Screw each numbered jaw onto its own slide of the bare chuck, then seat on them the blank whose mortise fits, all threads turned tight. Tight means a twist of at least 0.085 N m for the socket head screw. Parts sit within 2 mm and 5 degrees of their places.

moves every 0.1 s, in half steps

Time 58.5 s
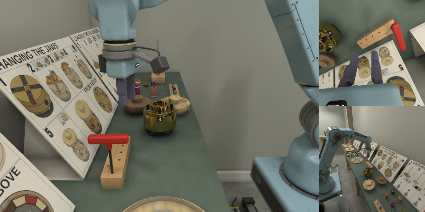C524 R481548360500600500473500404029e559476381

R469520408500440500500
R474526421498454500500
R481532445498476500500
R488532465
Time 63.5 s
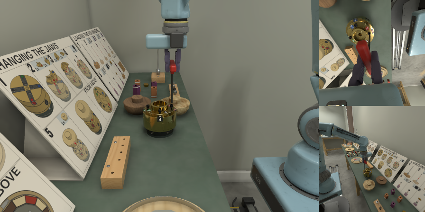C524 R512540403500600500600500501015e589467387

R498508506
R500506502
R500510500
R500512500
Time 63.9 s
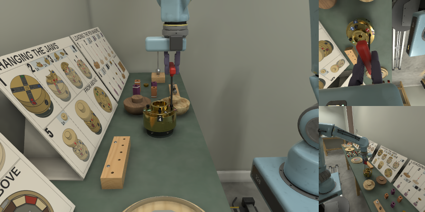C524 R512543403500600500600500501015e588467388

R498508500
hold
hold
R498504498498542500500
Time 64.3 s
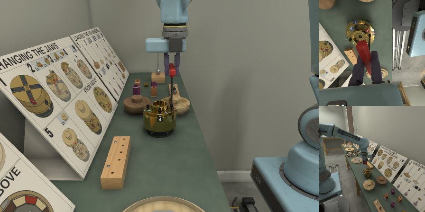C524 R512543403500600500600500501015e588467388

R498502494500584500500
R498502492500598500500
R496502494500600502500
R494502496500600502500
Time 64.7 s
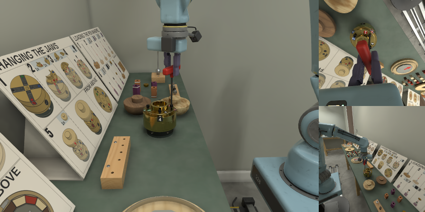C524 R511543402500600500579500439015e587467386

R494502496500602500500
R492502496500600500500
R492502498500600500500
R492502500500600500500e496502506
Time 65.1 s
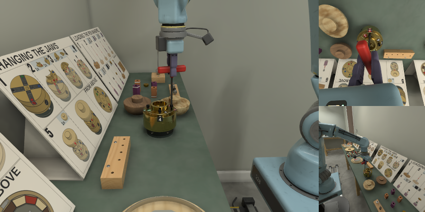C524 R510543402501600500516500401015e586467385

R492502500500600502500
R492502502500602502500
R492502502500602500500
R494502504500600500500
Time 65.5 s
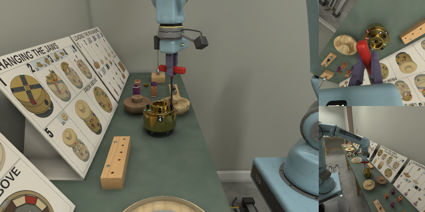C524 R509543402501600500444501417015e585467386

R496502506500600502500
R496502506500604502500
R496502508500604500500
R498502508500606500500
